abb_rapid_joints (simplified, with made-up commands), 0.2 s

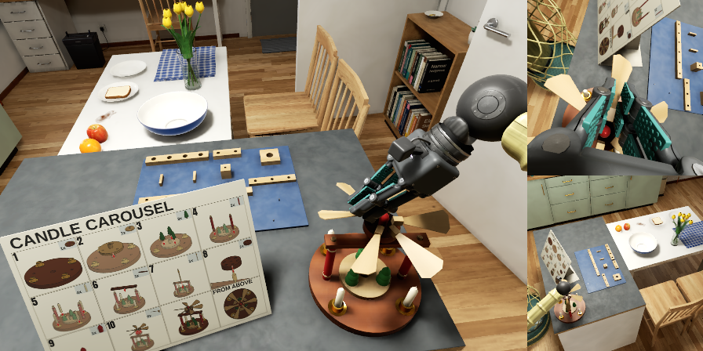R joints 154 96 33 123 119 78 122, 521 -405 265, 4 59 -81, 100 -6 0, 11. Torso joints 744. Base. Camera 158 -214 698, 73 -3 -69, -8 -100 -4
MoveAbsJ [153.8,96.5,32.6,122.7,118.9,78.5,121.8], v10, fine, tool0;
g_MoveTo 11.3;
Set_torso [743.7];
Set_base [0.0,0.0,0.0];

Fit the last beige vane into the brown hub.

MoveAbsJ [153.6,96.3,32.2,122.7,118.8,77.9,121.6], v10, fine, tool0;
g_MoveTo 8.8;
Set_base [0.0,0.1,0.0];
